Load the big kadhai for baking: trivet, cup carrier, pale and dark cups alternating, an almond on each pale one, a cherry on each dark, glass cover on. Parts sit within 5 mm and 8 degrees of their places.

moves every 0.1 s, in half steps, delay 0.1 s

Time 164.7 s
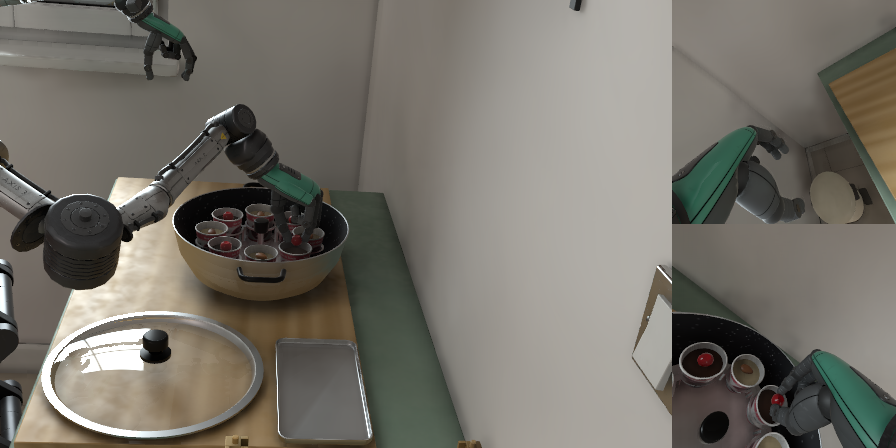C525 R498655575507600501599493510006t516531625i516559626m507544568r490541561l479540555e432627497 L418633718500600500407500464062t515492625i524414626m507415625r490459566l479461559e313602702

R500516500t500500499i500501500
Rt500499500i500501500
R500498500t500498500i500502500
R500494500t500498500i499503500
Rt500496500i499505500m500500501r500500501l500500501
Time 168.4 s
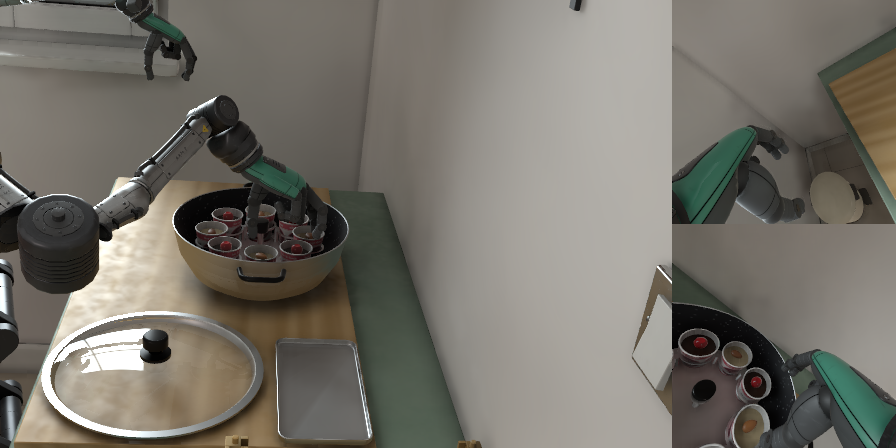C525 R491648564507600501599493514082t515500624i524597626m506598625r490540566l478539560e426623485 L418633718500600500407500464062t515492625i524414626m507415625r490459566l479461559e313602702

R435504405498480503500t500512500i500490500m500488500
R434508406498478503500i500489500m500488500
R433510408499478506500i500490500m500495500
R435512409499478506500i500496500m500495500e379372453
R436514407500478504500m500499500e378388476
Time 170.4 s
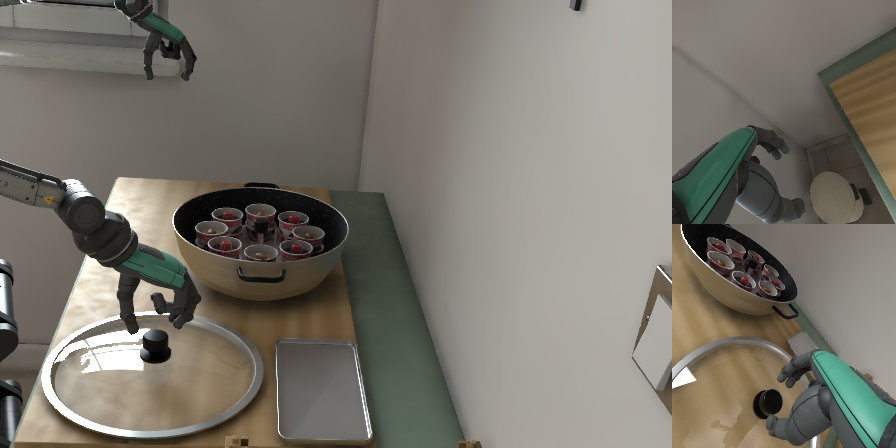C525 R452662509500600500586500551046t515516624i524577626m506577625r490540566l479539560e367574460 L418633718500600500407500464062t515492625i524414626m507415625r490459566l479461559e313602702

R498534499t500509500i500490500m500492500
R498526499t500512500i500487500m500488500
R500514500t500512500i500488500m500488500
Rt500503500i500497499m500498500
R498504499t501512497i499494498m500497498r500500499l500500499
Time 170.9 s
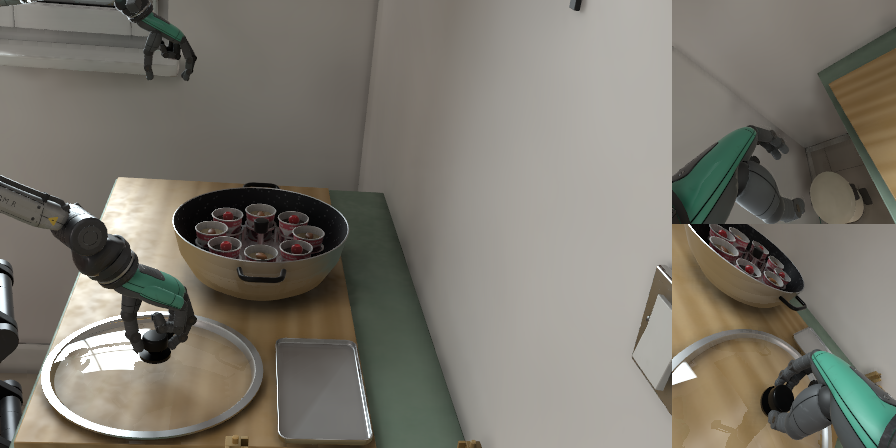C525 R452669510500600501586500551030t515523625i525567627m506568626r490540566l479539560e371575459 L418633718500600500407500464062t515492625i524414626m507415625r490459566l479461559e313602702

Rt502523493i498490496m500493496r500500497l500500497
Rt503529490i497485495m499488495l501500497
Rr500500497
Rt504529490i498482495m500486495r500500497l501501498
Rm500486495l501500498
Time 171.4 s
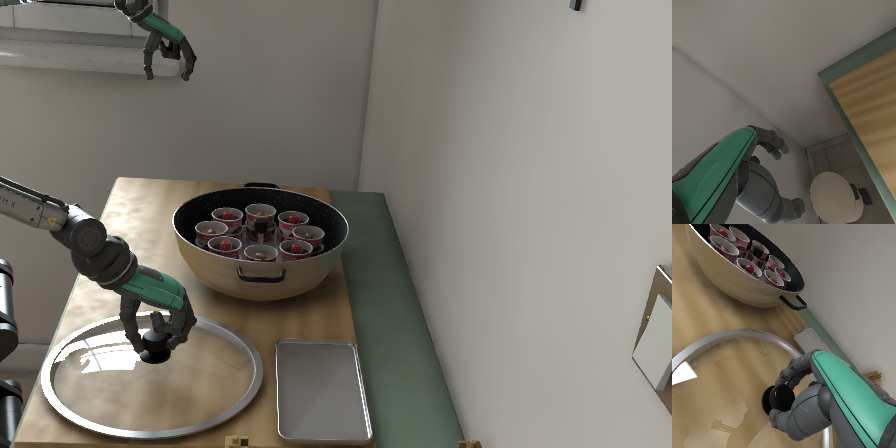C525 R452669510500600501586500551028t514525624i524567626m505568625r490540563l479539557e371575459 L418633718500600500407500464062t515492625i524414626m507415625r490459566l479461559e313602702

R501498498r500500497l500500498
R499488495l500500498
R497472489i496483495r500501497l500500498
R496448484
R491428483r500501498l500501498
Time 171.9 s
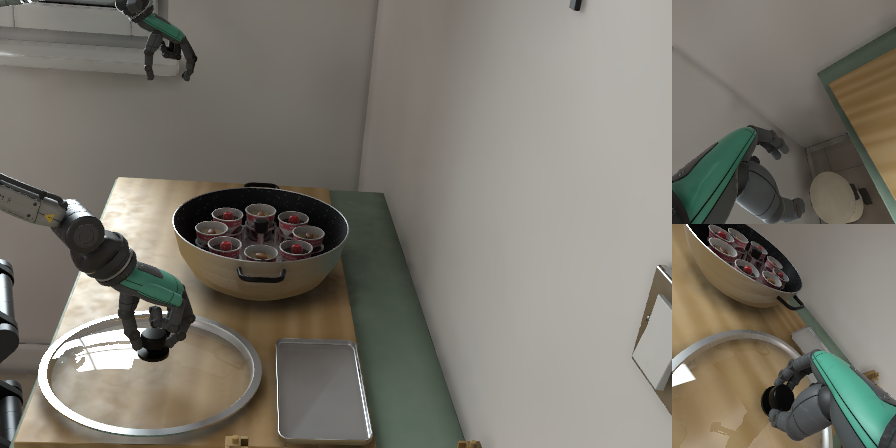C525 R452666508499600501586500551028t515525625i525567626m506568625r490540558l479540553e369574460 L418633718500600500407500464062t515492625i524414626m507415625r490459566l479461559e313602702

R492406486
R496394495
R507394516r499501499l500501499
R516402540
R528420567
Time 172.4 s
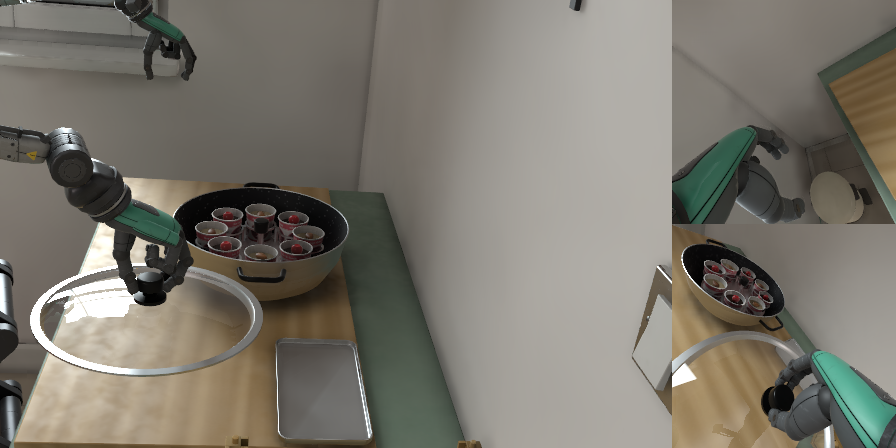C525 R451642507500600500586500551028t515525625i524567626m506568625r490542557l478541551e356572461 L418633718500600500407500464062t515492625i524414626m507415625r490459566l479461559e313602702

R533440586r500502499
R537460600
R538476603
R539486605e618532499
R538492603501498498500
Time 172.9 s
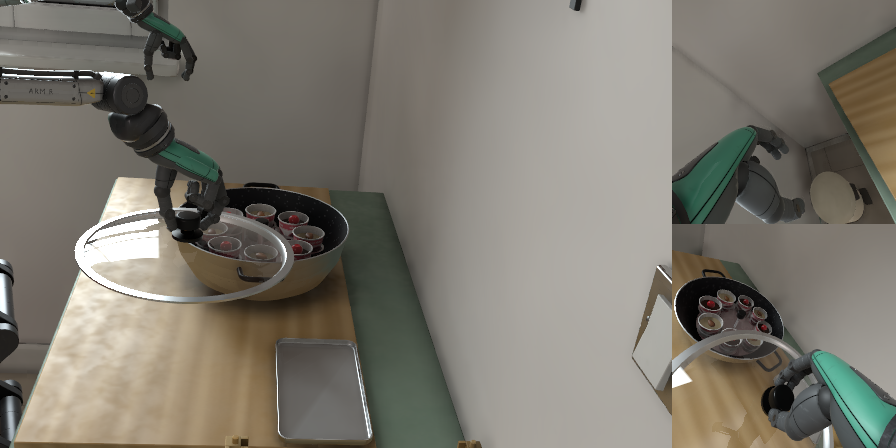C525 R461631531499600499586501551028t515525625i524567626m506568625r490543556l478542551e375571461 L418633718500600500407500464062t515492625i524414626m507415625r490459566l479461559e313602702

R530496580e608578505
R522498554e575558511
R518494541501502498500e545502519
R515494541e530452529
R517496551e527420546
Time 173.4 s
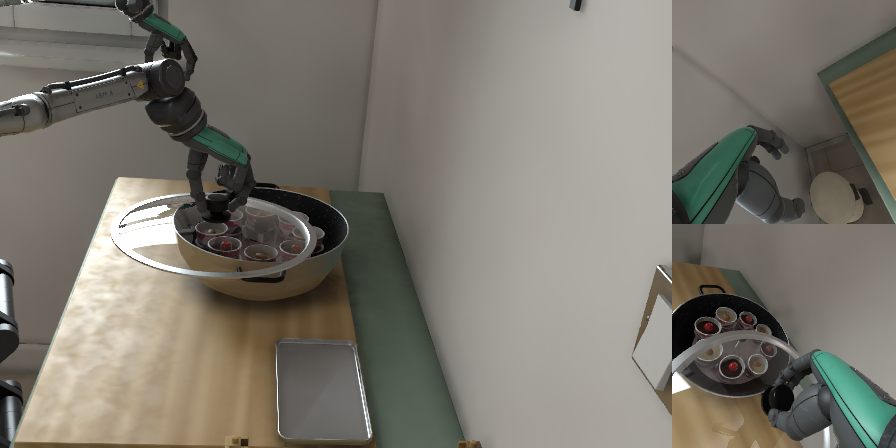C525 R468631548499600500586501550028t516525625i524567626m506568625r490543556l478542551e400583463 L418633718500600500407500464062t515492625i524414626m507415625r490459566l479461559e313602702

R524500574e543414569
R536506594t502529490
R539510605
R538510603
R532508592e557488581
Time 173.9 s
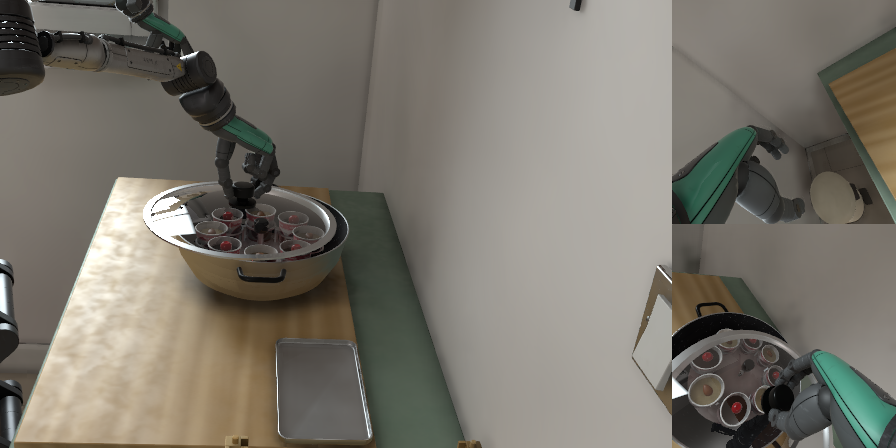C525 R476634569498600499586502550028t515525625i524567626m506568625r490543556l478542551e413563483 L418633718500600500407500464062t515492625i524414626m507415625r490459566l479461559e313602702

R527506578e553514560
R522504559e542522543
R516500544e529518530
R508496523
R501494505
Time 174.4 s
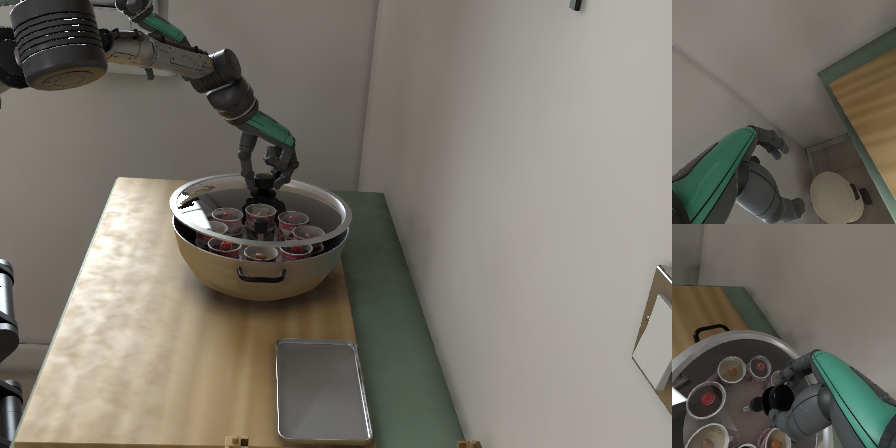C525 R483637586499600499586501550028t515525625i524567626m505568625r490543556l478542551e426564500 L418633718500600500407500464062t515492625i524414626m507415625r490459566l479461559e313602702

hold
hold
hold
R500498500503500499500
R497512501505500499500e507520488
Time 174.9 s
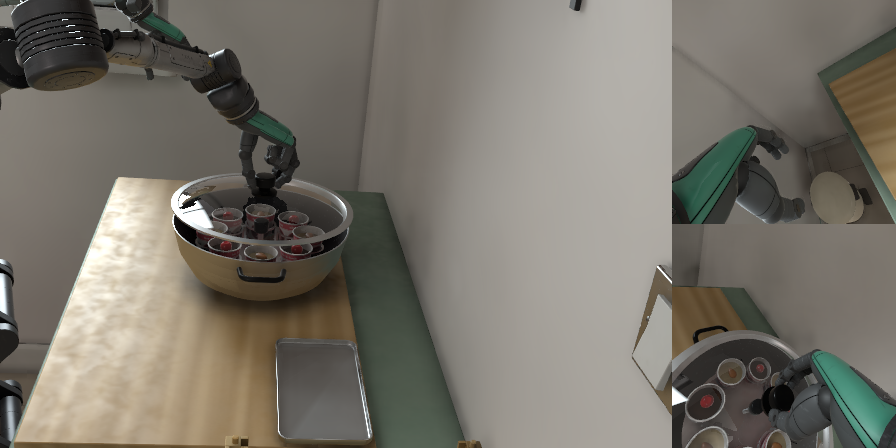C525 R483637586499600500586501550028t515525625i524567626m505568625r490543556l478542551e426564500 L418633718500600500407500464062t515492625i524414626m507415625r490459566l479461559e313602702

R494530499507500500500t501522493i498487496m500490496e511532481
R496532495t500508498i499495499m500497499e510526487
R499522497t500499500i500501500m500501500e506514497
R499510502501500498500t500499500i500502500
R497504501t500499500i500502500m500502500
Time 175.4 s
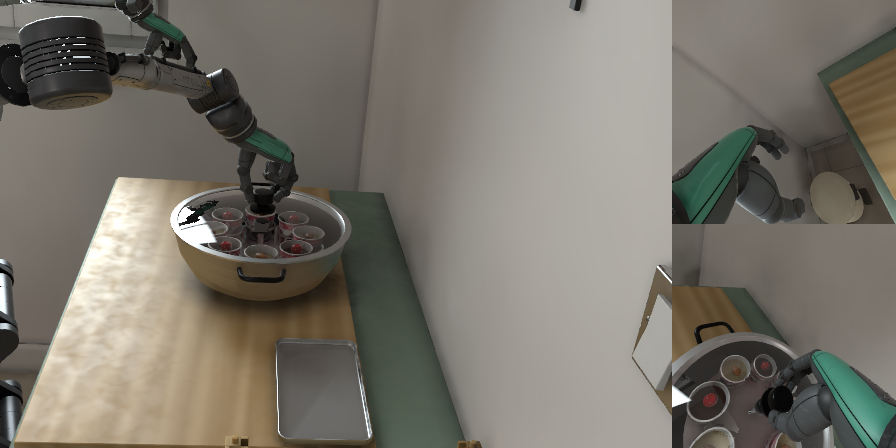C525 R482643586500600504586498550031t515523625i524568626m505569625r490543556l478542551e428570498 L418633718500600500407500464062t515492625i524414626m507415625r490459566l479461559e313601702

R498504499t501499500i500503500m500502500
Rt501495500i500506500m500506500r500499501l500499501
Rt500493500i500509500m500509500r500499502
Ri499506499m501506500r500498506l501498505
Rt500498500m501502500r500499504l501499504
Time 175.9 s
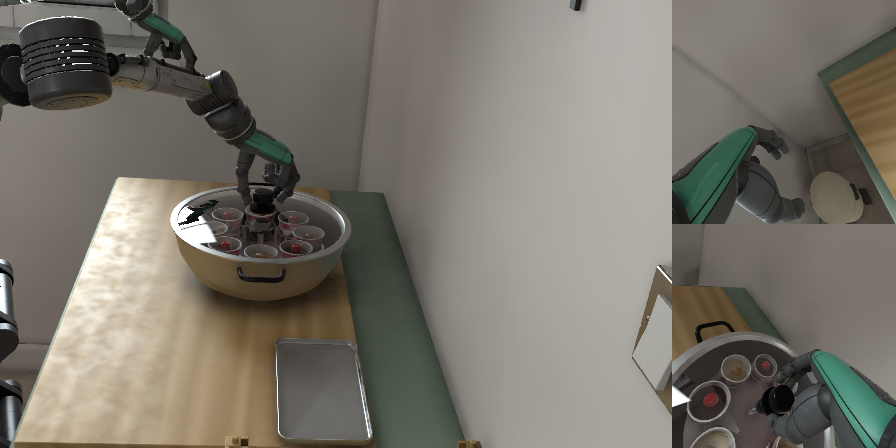C525 R482644586500600504586498550045t515517625i524576626m506577626r490542557l478541552e428570498 L418633718500600500407500464062t515492625i524414626m507415625r490459566l479461559e313602702

R500496500r500499506
R500478500r500499505l500500502
R498456496t500498500i500502500m500502500r500498503
R489434482t500492500i500508500m500507500r500500502l500500502
R480426463t500488500i500511500m500511500r500500501
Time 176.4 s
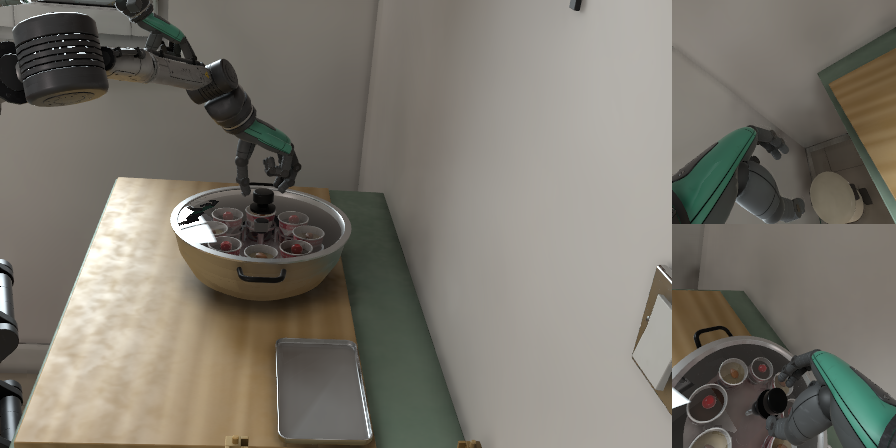C525 R482638586500600504586498550049t515515625i523579625m506579626r490540565l478540557e427569497 L418633718500600500407500464062t515492625i524414626m507415625r490459566l479461559e313602702

R469434438i500509500l500500502
R458450416
R453466409l501500501
R454476411
R463482428
